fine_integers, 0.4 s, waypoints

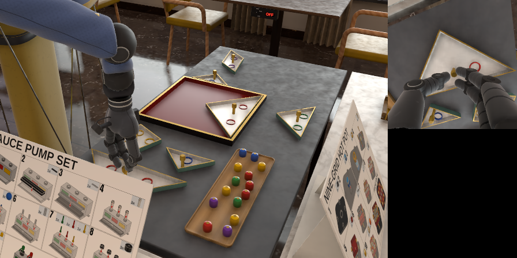R 373 -620 64, 0 0 -100, -69 72 0, 10, tips 0 -16 177, 15 17 178, -15 17 178. Base. Camera 589 -1496 737, -3 85 -53, 100 5 2
37272,-61991,6421,-11662,29134,-47,1028,0,-1620,17696,1517,1664,17823,-1517,1653,17823,0,0,0

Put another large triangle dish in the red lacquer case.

37264,-62016,4733,-11658,29117,-54,24,0,-1265,17738,1517,1349,17852,-1517,749,17830,-4,0,-6
